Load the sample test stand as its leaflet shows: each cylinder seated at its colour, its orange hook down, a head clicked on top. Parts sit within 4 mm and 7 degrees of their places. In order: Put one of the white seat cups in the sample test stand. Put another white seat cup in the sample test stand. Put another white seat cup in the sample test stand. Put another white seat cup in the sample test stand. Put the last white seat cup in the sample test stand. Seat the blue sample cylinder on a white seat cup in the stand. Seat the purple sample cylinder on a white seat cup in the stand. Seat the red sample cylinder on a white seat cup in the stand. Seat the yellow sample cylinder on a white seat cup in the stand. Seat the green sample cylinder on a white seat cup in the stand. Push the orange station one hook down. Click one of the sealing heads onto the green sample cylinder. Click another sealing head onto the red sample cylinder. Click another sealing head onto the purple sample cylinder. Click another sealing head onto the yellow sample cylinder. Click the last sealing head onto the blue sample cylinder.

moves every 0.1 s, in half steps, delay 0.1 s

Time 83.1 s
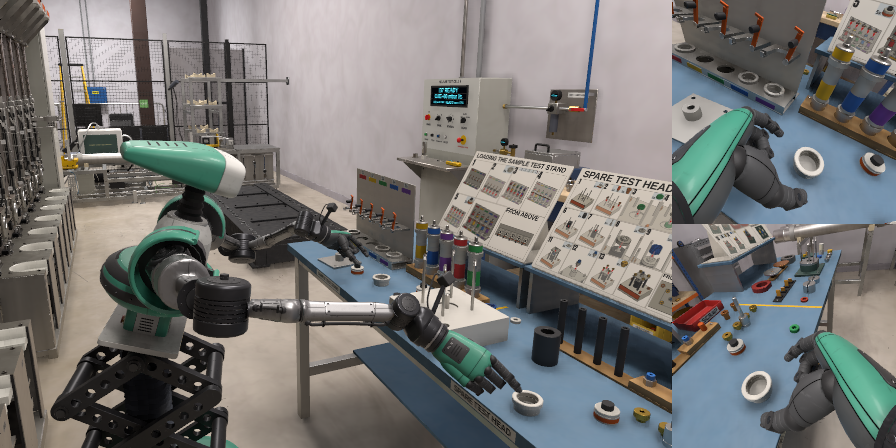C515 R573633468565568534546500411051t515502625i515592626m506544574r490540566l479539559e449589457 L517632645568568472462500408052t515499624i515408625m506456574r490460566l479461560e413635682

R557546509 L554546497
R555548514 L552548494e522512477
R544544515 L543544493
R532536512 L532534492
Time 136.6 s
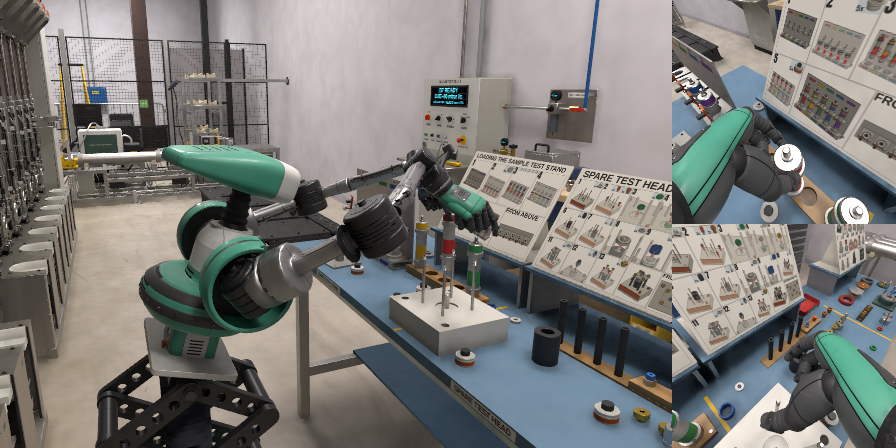C515 R583583556533587537575500433051t515501625i515592625m506543574r490540566l479539559e514560478 L573584630551586497493500400020t514478624i515430625m507455562r490458556l478459551e472575626

L408432553501494502500t503482495r499498499e445472576
L407436556501492502500e443478568
L407444560500492500500e441486567
L406458568498492501500e438494566
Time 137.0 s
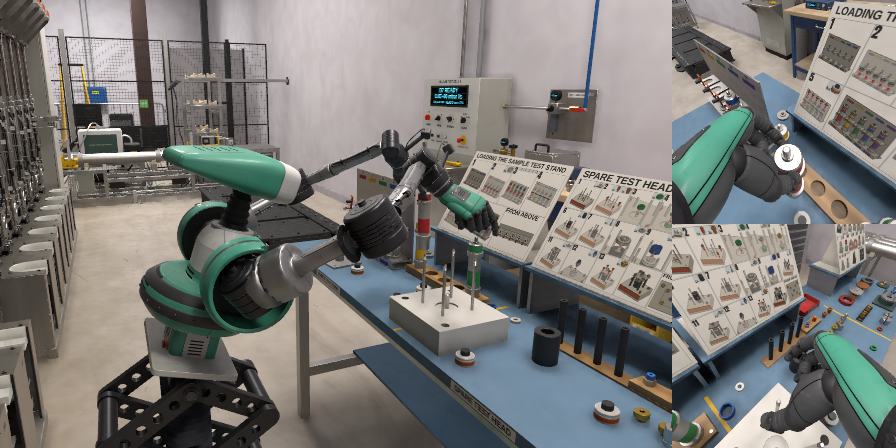C515 R582583555533587537575500433051t515501625i515592625m506543574r490540566l479539559e514560478 L557574639551586499498501400020t515478624i515430625m507455562r490457556l478459551e460570641

L408470578499492503500e434498563
L410482583499492503500e429504561
L414490586501494502500
L414496586500494500500
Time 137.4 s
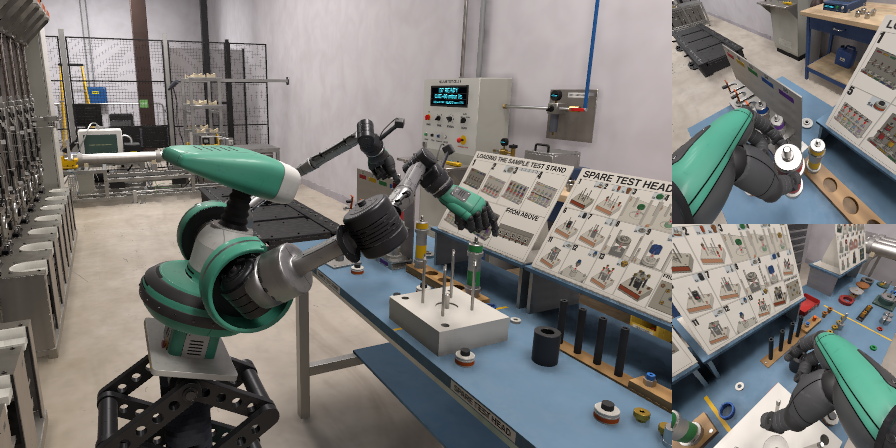C515 R583583555533587537575500433051t515501625i515592625m506543574r490540566l479539559e514560478 L540570655550586501503500400020t515478624i515430625m507455562r490457556l478459551e446571654

L412496587500492500500
L412496587500492500500
L414496586501492502500e424516535
L414498586501492502500e426516530
